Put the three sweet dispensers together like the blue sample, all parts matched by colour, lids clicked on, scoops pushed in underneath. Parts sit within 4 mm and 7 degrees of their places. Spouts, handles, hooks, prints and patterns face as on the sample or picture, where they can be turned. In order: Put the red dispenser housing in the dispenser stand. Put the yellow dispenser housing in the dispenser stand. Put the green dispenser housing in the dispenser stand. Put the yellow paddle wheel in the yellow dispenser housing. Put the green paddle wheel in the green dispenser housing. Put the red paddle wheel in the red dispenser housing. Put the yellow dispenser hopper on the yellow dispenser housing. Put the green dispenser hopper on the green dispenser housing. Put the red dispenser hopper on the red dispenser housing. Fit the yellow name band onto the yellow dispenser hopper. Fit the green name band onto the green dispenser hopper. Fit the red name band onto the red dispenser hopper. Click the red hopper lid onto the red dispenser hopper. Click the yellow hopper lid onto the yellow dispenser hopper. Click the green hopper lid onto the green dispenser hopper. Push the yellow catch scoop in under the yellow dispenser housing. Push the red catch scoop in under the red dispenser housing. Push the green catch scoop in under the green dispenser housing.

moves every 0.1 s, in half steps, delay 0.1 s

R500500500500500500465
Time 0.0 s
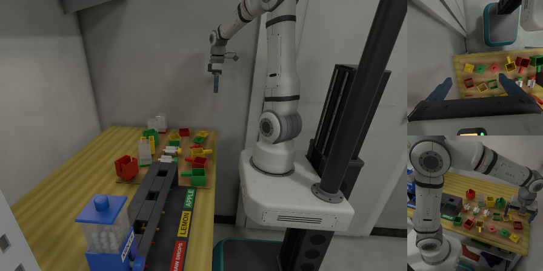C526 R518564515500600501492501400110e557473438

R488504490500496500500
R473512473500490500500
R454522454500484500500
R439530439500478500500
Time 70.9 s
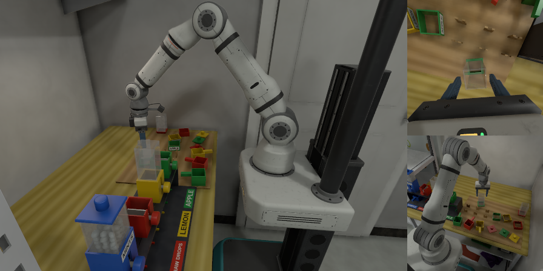C526 R438611453500600500526500404066e506493434

R500522500
R501512498
R502502501500500500495
R500500500
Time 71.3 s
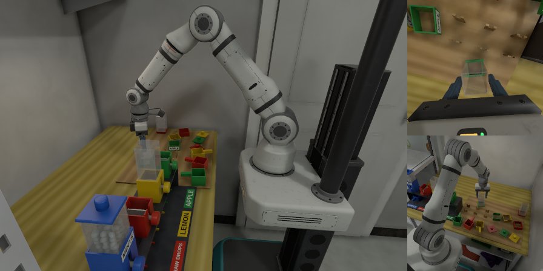C526 R438615453500600500526500404057e504495435

R500500500500500500495
hold
R500498500500500500495
hold
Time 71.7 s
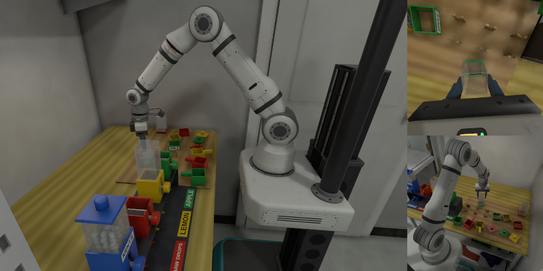C526 R438615453500600500526500404052e504495435

R500494500
R503474499
R504446495
R509420486500502500500
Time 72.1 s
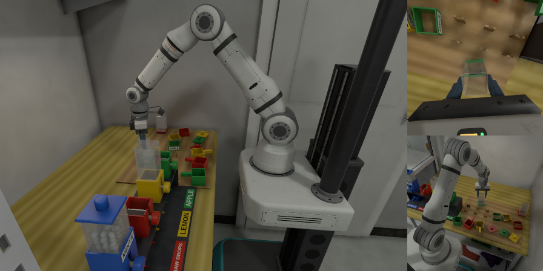C526 R438610453500600500526500404051e506492434

R514404477500506500500
R520402462500508500500
R528408450500510500500
R535420436500510500500
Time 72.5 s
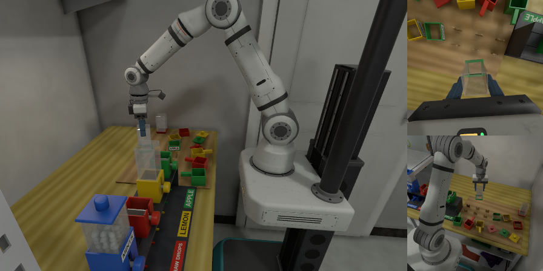C526 R441593447500600500522500402051e515485430

R539430428500512500500
R543438423500514500500
R544442420500514500500
R547444418498514499500
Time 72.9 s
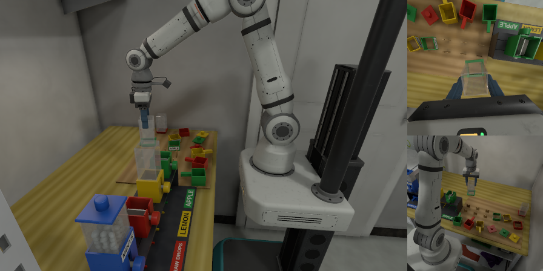C526 R450578432499600501513501401051e530477422

R547444418498514499500
R545446418500516500500
R545450416501516498500
R546460414498516499500
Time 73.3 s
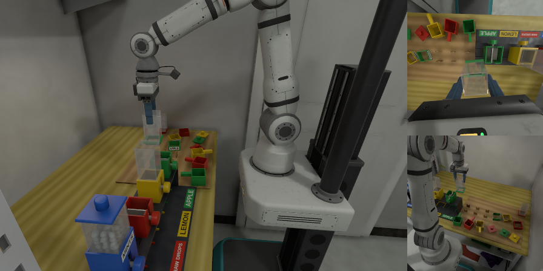C526 R461565412499600501500501400051e547472416

R544478420498514499500
R533506443500510500500
R516526469
R506522489
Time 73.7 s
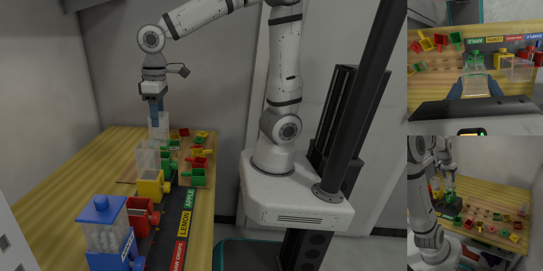C526 R468565399499600501493501400051e552471414

R501508498
hold
hold
R497514501498500499500
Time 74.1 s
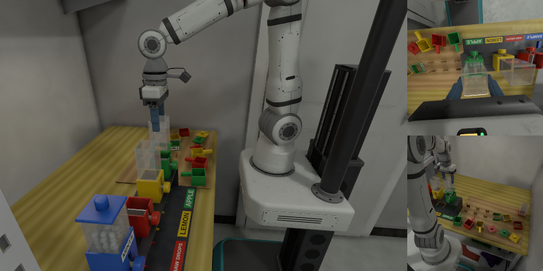C526 R468566399499600500493500400051e552471414

R497528501
R497530501
R500524500
R501522498
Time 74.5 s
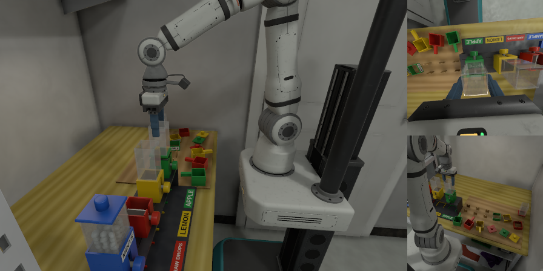C526 R467572399500600500493500400051e549472414

R501522498
R500526500
R500532500
hold
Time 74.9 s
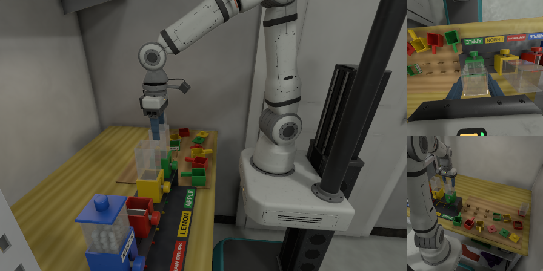C526 R467574399499600499493499400051e548472414

hold
hold
hold
R500516500499500496490
R501504498499500496515
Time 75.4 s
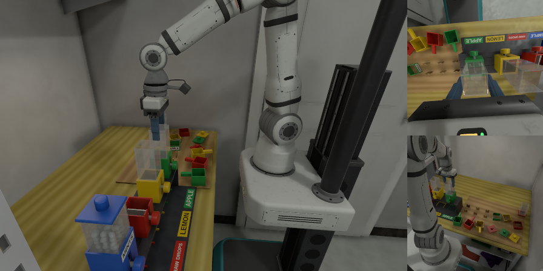C526 R467574399498600500493500400051e548472413

R503502499
hold
hold
R499498502500500500500
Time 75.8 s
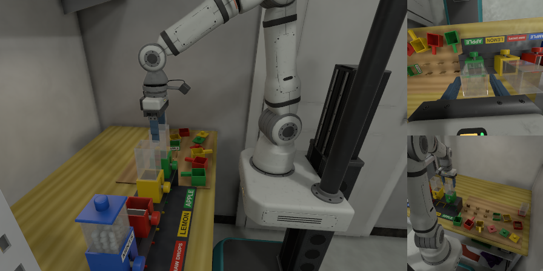C526 R468574399500600500493500400066e548472414

hold
R500500500
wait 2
R500472500
R499442502
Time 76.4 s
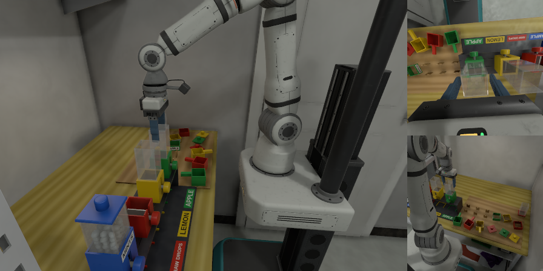C526 R467574399500600500493500400066e548472413

R499414510500504500500
R496410526500508500500
R488442559500518500500
R482486591500528500500
